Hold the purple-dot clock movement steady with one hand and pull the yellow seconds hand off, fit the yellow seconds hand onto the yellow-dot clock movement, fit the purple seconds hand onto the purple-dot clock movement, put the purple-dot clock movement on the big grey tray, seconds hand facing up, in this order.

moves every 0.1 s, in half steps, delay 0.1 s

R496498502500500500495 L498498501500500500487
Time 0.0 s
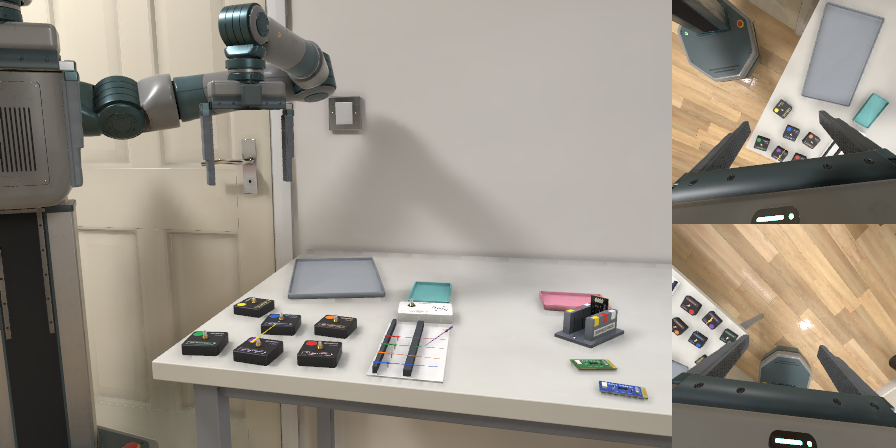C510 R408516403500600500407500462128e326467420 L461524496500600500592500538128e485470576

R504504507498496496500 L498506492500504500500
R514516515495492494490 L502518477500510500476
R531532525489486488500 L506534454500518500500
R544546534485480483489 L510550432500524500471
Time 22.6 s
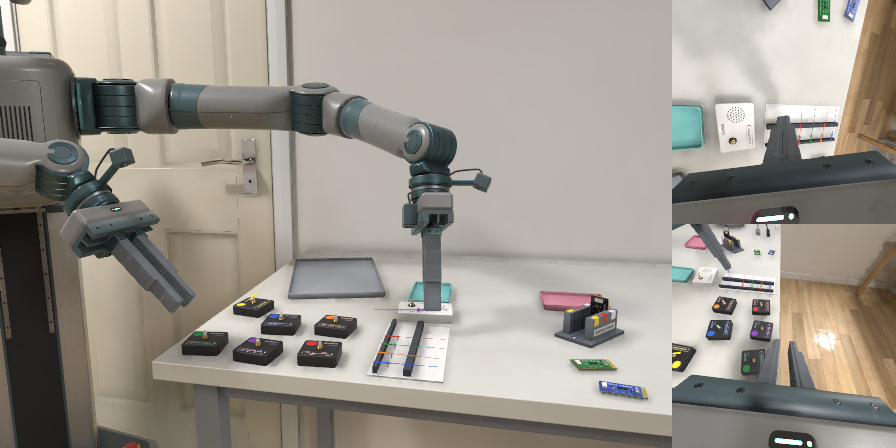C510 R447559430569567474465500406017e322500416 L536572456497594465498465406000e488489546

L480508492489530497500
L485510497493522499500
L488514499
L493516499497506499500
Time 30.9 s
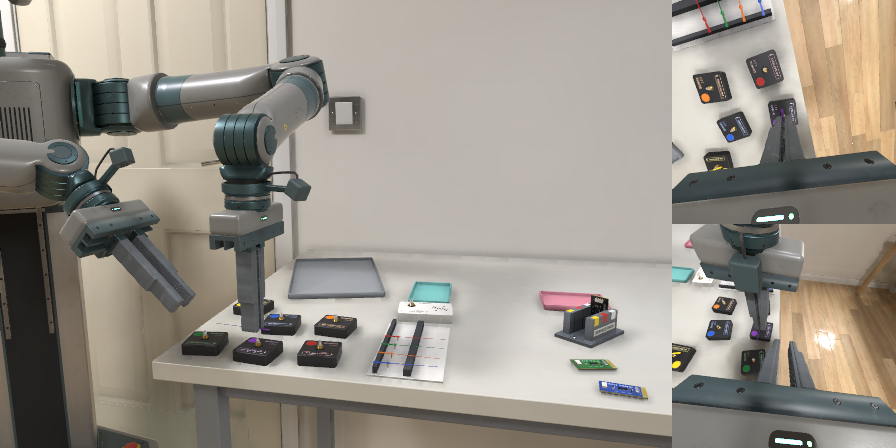C510 R447559430569567474465500406017e322500416 L469571438500600500465500406004e482479519

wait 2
L499500503
L499504503502502499500
L499508503
L498508501
L498506501
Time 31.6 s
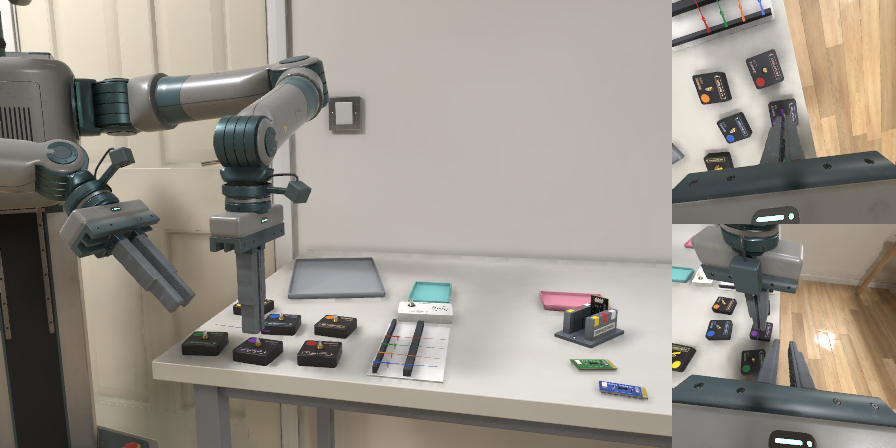C510 R447559430569567474465500406017e322500416 L469572438500600501465501406004e481479518

L498504501
L496504502496500502500
L496506502492500502500
L498506501
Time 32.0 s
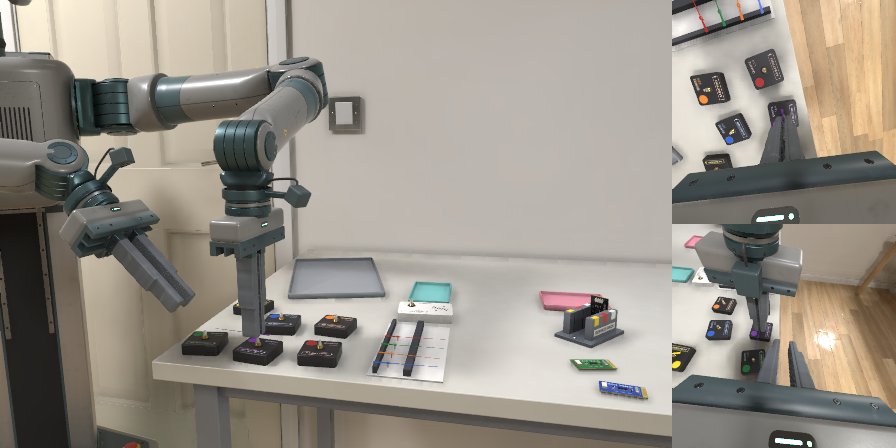C510 R447559430569567474465500406017e322500416 L469573438500600500464500407004e482480518

L498508501496500502500
L498506501506500499500
L496506502513500495500
L496506502515500495500
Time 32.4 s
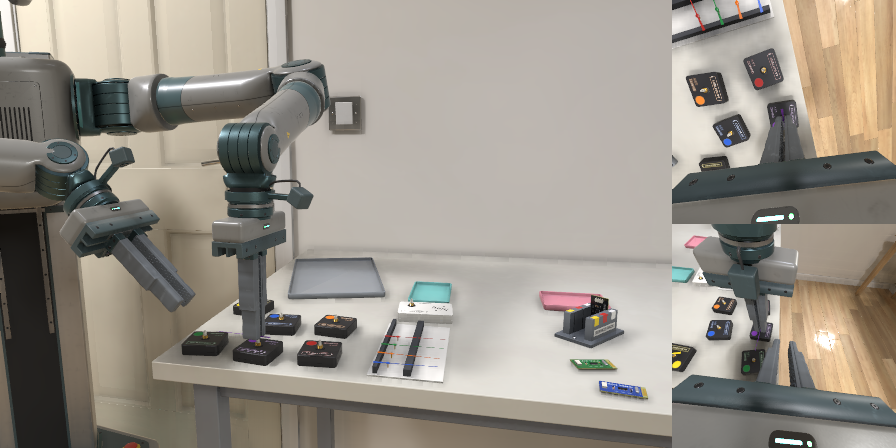C510 R447558430569567474465500406017e322500416 L469574438499600498465498407004e482481519

L496506502509500495500
L496506502500500500500
L498504501495500503500
L499500503493500504500
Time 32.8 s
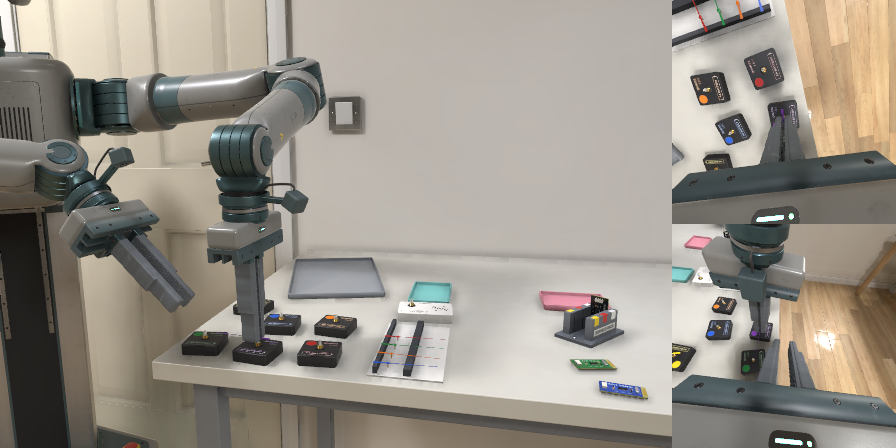C510 R447558430569567474465500406017e322500416 L469575438501600504465504407004e481480515

L499498503
hold
hold
L496500502
